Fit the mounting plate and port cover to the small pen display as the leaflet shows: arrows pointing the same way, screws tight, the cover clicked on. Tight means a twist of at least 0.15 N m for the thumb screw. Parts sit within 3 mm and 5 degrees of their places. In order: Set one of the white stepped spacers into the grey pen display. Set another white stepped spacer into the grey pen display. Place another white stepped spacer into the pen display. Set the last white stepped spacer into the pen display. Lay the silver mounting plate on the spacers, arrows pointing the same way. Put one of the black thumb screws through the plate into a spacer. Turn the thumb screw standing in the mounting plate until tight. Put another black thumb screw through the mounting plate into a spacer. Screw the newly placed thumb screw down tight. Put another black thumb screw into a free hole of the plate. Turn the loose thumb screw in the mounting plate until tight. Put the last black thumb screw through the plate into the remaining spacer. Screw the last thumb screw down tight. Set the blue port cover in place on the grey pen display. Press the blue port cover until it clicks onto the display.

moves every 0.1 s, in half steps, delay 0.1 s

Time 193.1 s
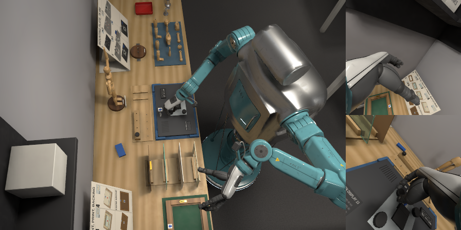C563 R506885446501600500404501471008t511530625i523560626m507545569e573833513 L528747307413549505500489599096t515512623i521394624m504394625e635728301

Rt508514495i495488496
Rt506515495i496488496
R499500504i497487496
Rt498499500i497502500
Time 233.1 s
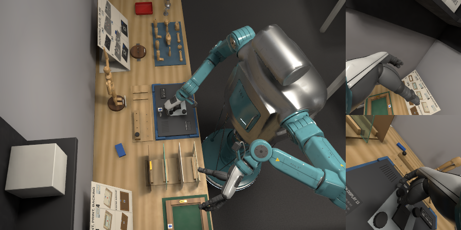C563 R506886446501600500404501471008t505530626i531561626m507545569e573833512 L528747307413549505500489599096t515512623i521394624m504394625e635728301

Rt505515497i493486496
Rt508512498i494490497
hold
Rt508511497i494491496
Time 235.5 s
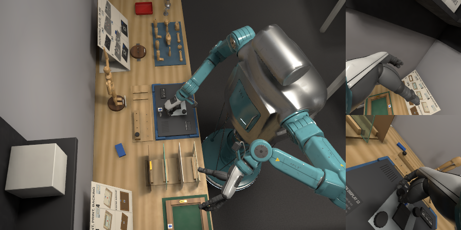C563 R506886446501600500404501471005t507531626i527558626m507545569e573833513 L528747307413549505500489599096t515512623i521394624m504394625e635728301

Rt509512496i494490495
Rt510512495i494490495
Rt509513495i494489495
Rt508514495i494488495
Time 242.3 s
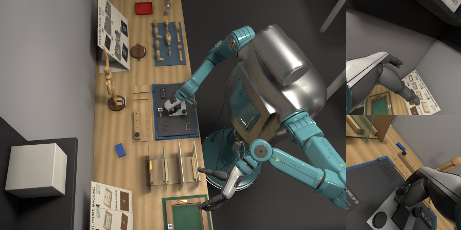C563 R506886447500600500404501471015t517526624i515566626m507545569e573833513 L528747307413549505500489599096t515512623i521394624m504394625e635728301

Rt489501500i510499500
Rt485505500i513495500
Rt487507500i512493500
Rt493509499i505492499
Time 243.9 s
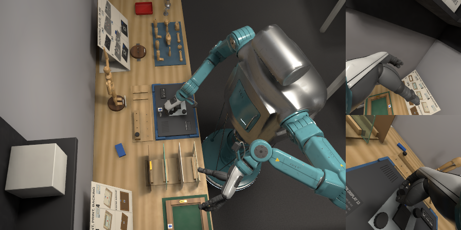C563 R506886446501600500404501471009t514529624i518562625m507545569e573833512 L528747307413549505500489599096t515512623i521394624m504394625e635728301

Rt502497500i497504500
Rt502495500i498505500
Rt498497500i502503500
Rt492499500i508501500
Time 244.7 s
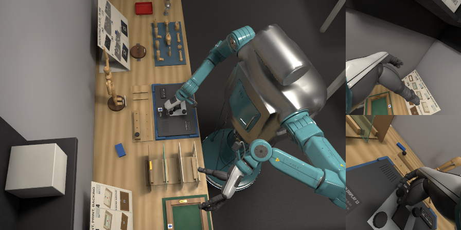C563 R506886446501600500404501471009t506529626i531562626m507545569e573833512 L528747307413549505500489599096t515512623i521394624m504394625e635728301

Rt503513498i494487497
Rt506516497i492486496
Rt508511498i494490497
Rt508511497
Rt509511497i495491496
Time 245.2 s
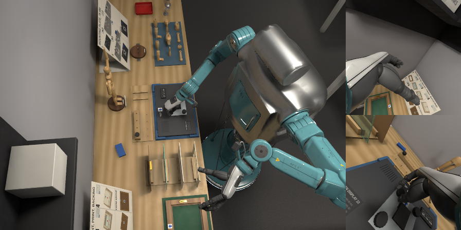C563 R506886446501600500404501471004t507532626i527557626m507545569e573833513 L528747307413549505500489599096t515512623i521394624m504394625e635728301

Rt510512496i494490495
Rt510512496i493490495
Rt511513495
Rt511513496i494489496
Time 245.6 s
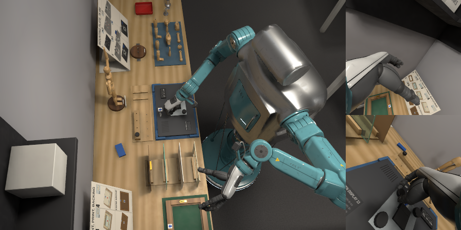C563 R507886446501600500404501471006t508531625i523559626m507545569e573833512 L528747307413549505500489599096t515512623i521394624m504394625e635728301

Rt511514496
R495500509t511514496
Rt506511497i498491497
Rt505502499i498500499
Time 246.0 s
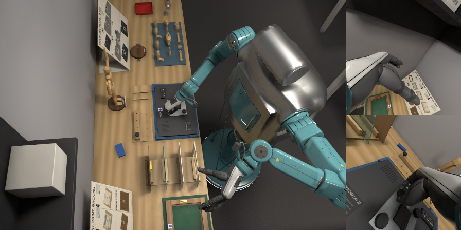C563 R506886445501600499404501470009t511529625i518561626m507545569e573833512 L528747307413549505500489599096t515512623i521394624m504394625e635728301

Rt505496500i498506500
Rt504496500i498505500
hold
hold
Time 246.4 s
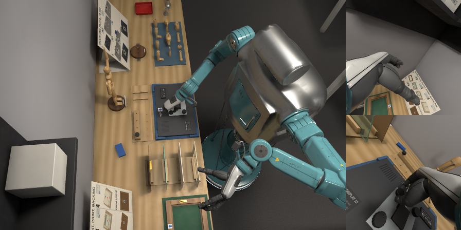C563 R506886447501600500404501471015t516525624i515567626m507545569e573833513 L527747307413549505500489599096t515512623i521394624m504394625e635728301

Ri500501500
Ri501500500
Ri500501500m500500502
Rt499500500m499499504
hold
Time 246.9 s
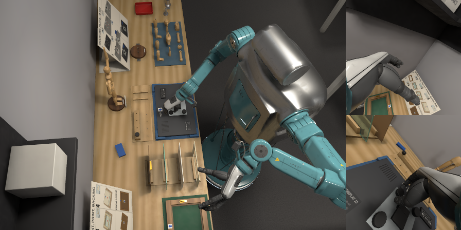C563 R506886447501600500404501471017t516524624i515568626m507544571e573833513 L528747307413549505500489599096t515512623i521394624m504394625e635728301

Rt499505500i500493499m499499503
hold
Rt500505500i500493500m500500501
Rt500503499i500496499
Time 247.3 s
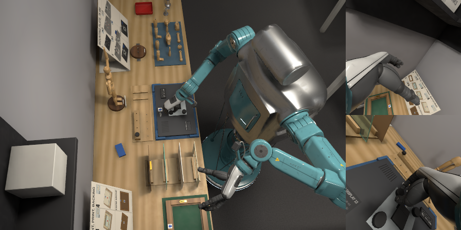C563 R506886447501600500404501471011t515527625i515564626m506543574e573833513 L528747307413549505500489599096t515512623i521394624m504394625e635728301

Rt502515496i503484495m500500498
Rt503527490i505474488m500500497
R500500500500512500500t504532487i506470485m500500497
R500500500500542500500i505470486m500500497
R501500498500568500500t504532487i506470486m500500497e538536424
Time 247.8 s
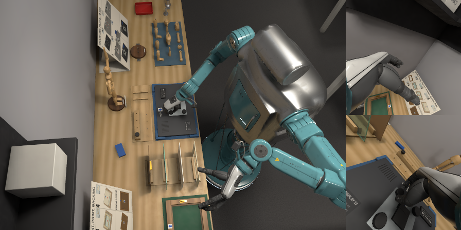C563 R506886447501600500401501483008t514529624i516562625m506544571e575835509 L527747307413549505500489599096t515512623i521394624m504394625e635728301

R501498498500580500500m500500497
R500500500500578500500t508531487m500500497
R502500501500572500500e500518428
R503498503503560500500t516531488m500500497e476506458
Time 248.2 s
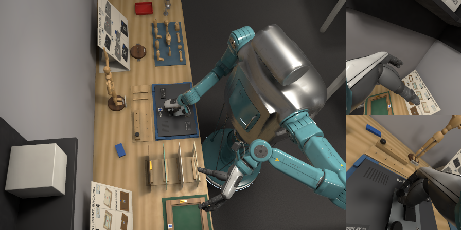C563 R506886446501600499407501536007t505530623i516561625m506544567e580841492 L528747307413549505500489599096t515512623i521394624m504394625e635728301

R502498504503542500500e473500479
R503498503501526498500t518531488m500500497
R505498504501520498500e487500491
R505498504501518498500t519532487i504472487m500501498
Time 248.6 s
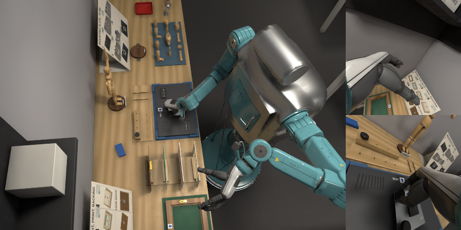C563 R506886446500600499417501555007t505530623i517561625m506544564e575841488 L527747307413549505500489599096t515512623i521394624m504394625e635728301

R503498503501518498500e485500492
R503498503501518498500t520532487i504472487m500501499
R503498503500516500500
R503498500500514500500t521532486
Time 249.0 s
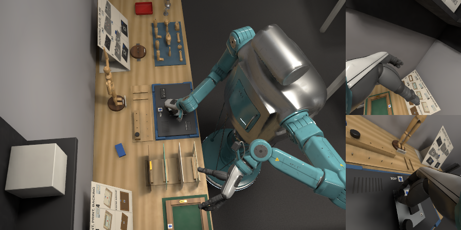C563 R506886447500600499423501564008t506530623i517561625m506545563e574841486 L527747307413549505500489599096t515512623i521394624m504394625e635728301

R503500500501514498500
R503500500501514498500
R503498500500514500500t521533486i504472487e494500489
R503498500500512500500
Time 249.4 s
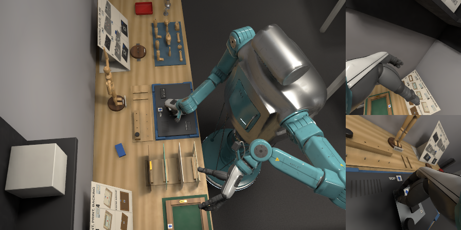C563 R506886447501600500429501570007t511530624i516561625m506545563e574841484 L528747307413549505500489599096t515512623i521394624m504394625e635728301

R498498496500506500500
Rt514530486i505473488
hold
R492498493
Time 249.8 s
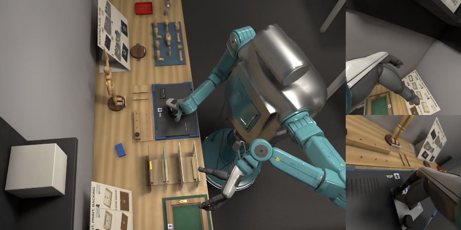C563 R507886448501600500431501572006t515532624i516561625m506545563e573841484 L528747307413549505500489599096t515512623i521394624m504394625e635728301

R498500499500500500500
hold
hold
Rt508527488
hold
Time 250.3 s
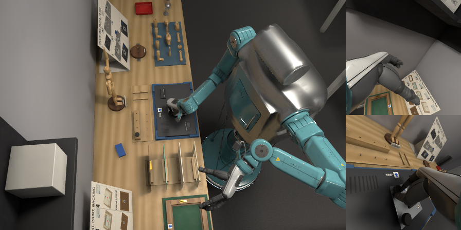C563 R508886448502600501431501572003t519533623i516558624m506545562e574841484 L528747307413549505500489599096t515512623i521394624m504394625e635728301

R490498494t506521492i503481492
Rt502507498i501494498
Rt500499500i500501500
Rt501499500i500501500
Rt501499500i500501500
Rt502499500i500501500
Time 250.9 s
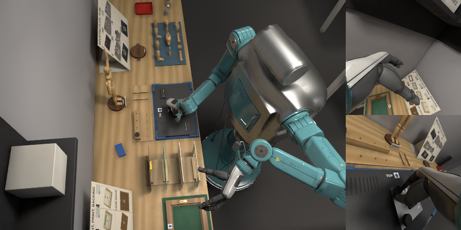C563 R508886448502600500431501572008t517530624i515562625m506545563e574841484 L528747307413549505500489599096t515512623i521394624m504394625e635728301

Rt501496500i500504500m500500502
Rt500495500i500506500
Rt498495500i500506500m500499507
Rt498498500m500499504
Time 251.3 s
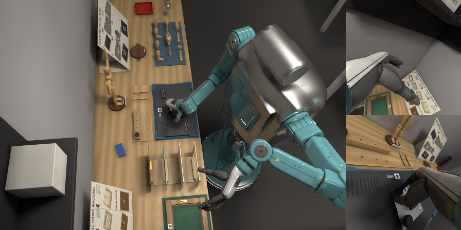C563 R507886447501600500431501572016t517525624i515568625m506544566e573841483 L528747307413549505500489599096t515512623i521394624m504394625e635728301

Ri500501500m500499507
R497500497500494500500m500500505
R493498496499486502500t499500501m500500505
R494498498499476502500
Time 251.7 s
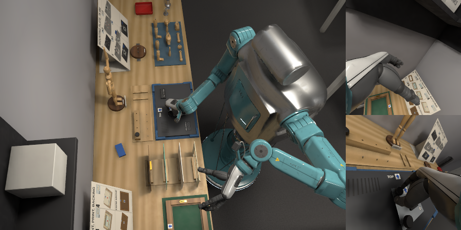C563 R506886447501600500427501569017t516524624i515569625m506543573e573841484 L528747307413549505500489599096t515512623i521394624m504394625e635728301

R498500499499468502500
R500500500500462500500
R500500500500460500500
R500500500500460500500
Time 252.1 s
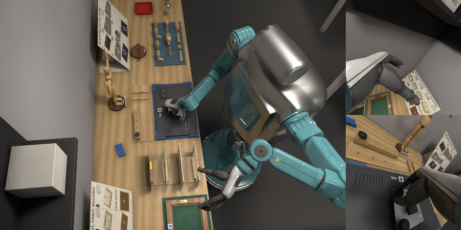C563 R506886447501600500412500548017t515524625i515569625m506543574e573840493 L528747307413549505500489599096t515512623i521394624m504394625e635728301

R500500500500462500500
R500500500498462499500e488484550
R500500500498462499500
R499500502500460500500
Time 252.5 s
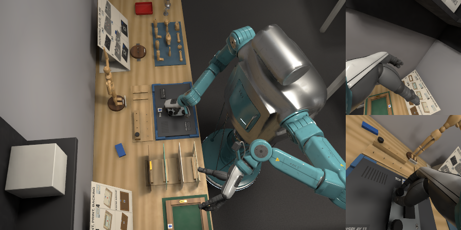C563 R506886447501600500402501522017t515524625i515569625m506543574e571837502 L528747307413549505500489599096t515512623i521394624m504394625e635728301

R500500500500460500500
R500500500500460500500
R500500500497462500500
R499500502497462500500
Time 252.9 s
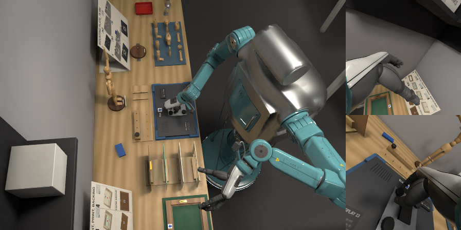C563 R506886447500600500400501493017t515524625i515569625m506543574e568833511 L528747307413549505500489599096t515512623i521394624m504394625e635728301

R500500500500464500500
R500500500500472500500
R500500500500480500500
hold
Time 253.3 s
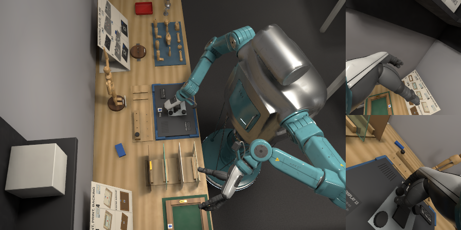C563 R506886447500600501404500473017t515524625i515569625m506543574e565829517 L528747307413549505500489599096t515512623i521394624m504394625e635728301

hold
hold
Rt500506500i500496500
hold
Rt500506500i500496500
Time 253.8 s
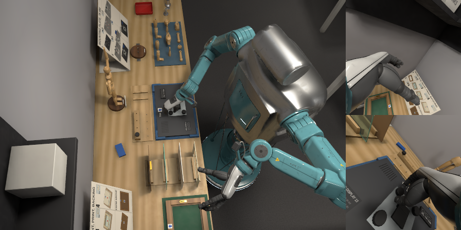C563 R506886447500600500404500472012t515528625i515567625m506543574e565828517 L528747307413549505500489599096t515512623i521394624m504394625e635728301

Rt500505500i499500500
Rt500504499i500497499
Rt500508497i501492498m500500498
Rt501513495i502486496m500500497
Rt501514496i502486496m500500497
Rt501514496i502486496m500500497
Rm500500497
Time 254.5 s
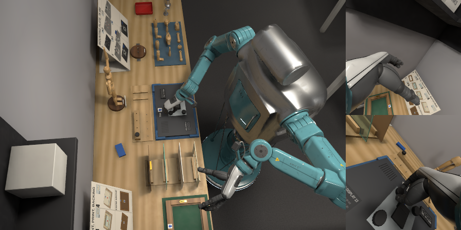C563 R506886447500600501404500472008t515531624i515565625m507544570e565828517 L528747307413549505500489599096t515512623i521394624m504394625e635728301

Rm500500497
Rt501515496i502486496m500500497
Rm500500497
Rt501515495m500500497
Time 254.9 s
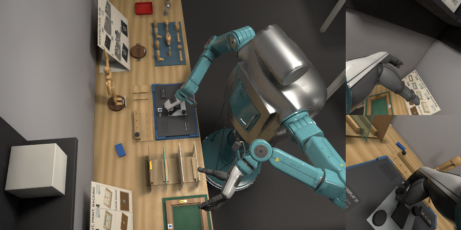C563 R506886447500600500404500472008t515531624i515565625m507544567e565828517 L528747307413549505500489599096t515512623i521394624m504394625e635728301

Rm500500497
hold
hold
Rm500501499
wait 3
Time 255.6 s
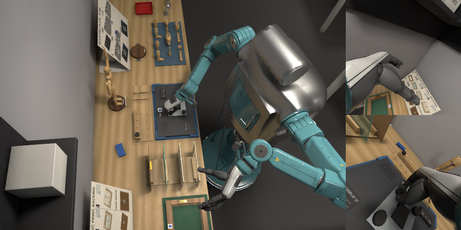C563 R506886447500600500404500472009t515531624i515565625m507545563e565828517 L528747307413549505500489599096t515512623i521394624m504394625e635728301

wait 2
Rt501508498i502492498m500500501
Rt500496500i500504500m500500502
Rt498495500i501505500m500500503
Rt493497500i506503500m500500503
Rt488502500i512498500
Rt486506500i513494500m500500502
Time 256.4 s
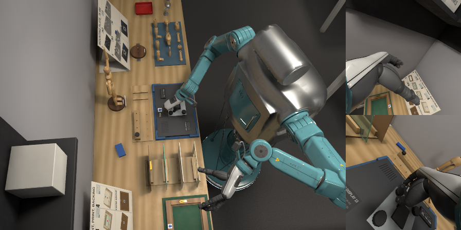C563 R506886447500600500404500472014t510527624i522569625m507545567e565828517 L528747307413549505500489599096t515512623i521394624m504394625e635728301

Rt490508500i509493500
Rt495511499i501491499m500500502
Rt503515497i495487496
Rt507518496i492484495
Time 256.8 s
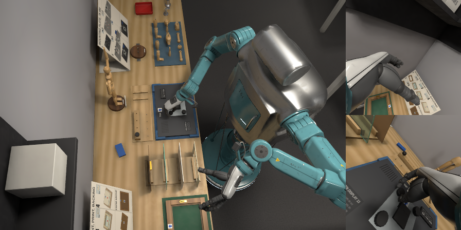C563 R506886446501600500404501472003t506534626i529560625m507544569e565829517 L528747307413549505500489599096t515512623i521394624m504394625e635728301

Rt509513497i494488496
Rt510512497i495489496
Rt510513496i495489495m500500501
Rt510514495i494488495
Rt511515495i493488495
